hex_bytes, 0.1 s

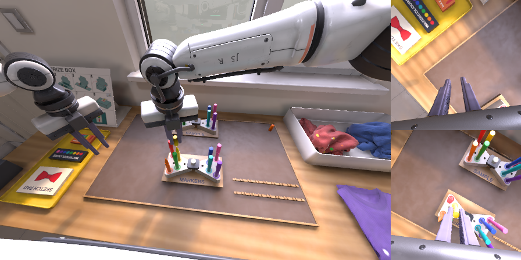R -67 342 276, -4 99 16, 97 0 25, 15. L -329 369 263, 0 100 0, 58 0 81, 25. Base. Camera 528, 0 73 68, 100 0 0

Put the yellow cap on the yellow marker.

7FA7FB813800800800F26800800800800800800CE4800800800
